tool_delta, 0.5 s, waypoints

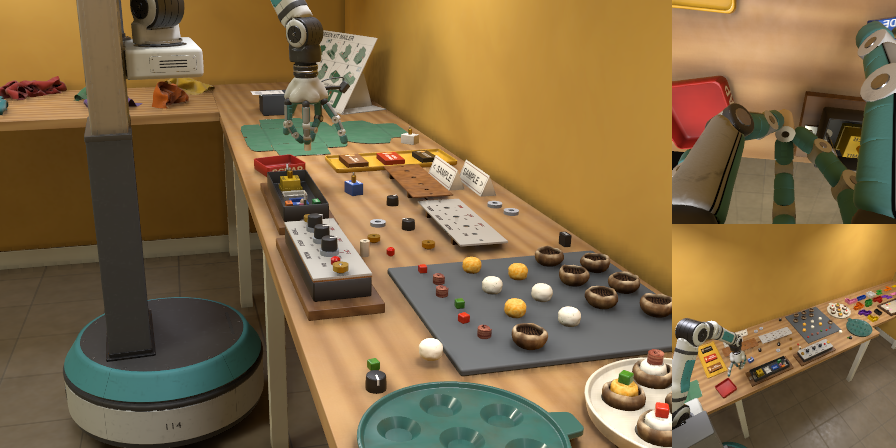R -74 410 1858, 1 100 1, -58 1 -81, 13, tips 0 -14 146, 90 -29 145, 9 12 147, -9 12 146, -90 -29 145. Base. Camera 528, 0 32 95, 100 1 0

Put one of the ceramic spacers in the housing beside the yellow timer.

R513596501499501542487t500506497i499500500m496495497r503495497l500500500 B500500500
